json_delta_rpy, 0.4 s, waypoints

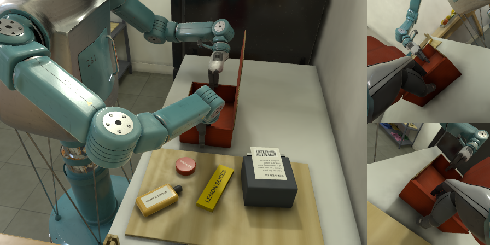R 464 -30 19, 1 -4 -100, -2 100 -4, 42, tips 15 8 124, 15 86 126, 6 43 74. L 465 197 49, 2 -24 -97, 0 97 -24, 0, tips 16 -38 122, 16 -58 124, 6 -46 61. Base. Camera 549 -770 675, -15 76 -63, 98 19 -1

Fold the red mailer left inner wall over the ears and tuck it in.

{"right": {"position": {"x": -1.2, "y": -0.7, "z": -10.0}, "rotation": {"roll": -1.6, "pitch": 0.5, "yaw": 0.2}, "grip": 0.46, "thumb": {"thumb_x": 0.1, "thumb_y": 0.0, "thumb_z": 0.0}, "index": {"index_x": 1.0, "index_y": 6.0, "index_z": -1.0}, "middle": {"middle_x": 0.4, "middle_y": -0.1, "middle_z": 0.2}}, "left": {"position": {"x": -0.2, "y": -0.3, "z": 0.3}, "rotation": {"roll": 2.0, "pitch": 1.1, "yaw": 0.0}, "thumb": {"thumb_x": 3.9, "thumb_y": -29.0, "thumb_z": -14.1}, "index": {"index_x": 6.0, "index_y": 29.2, "index_z": -15.0}, "middle": {"middle_x": 0.0, "middle_y": 0.8, "middle_z": 2.5}}}
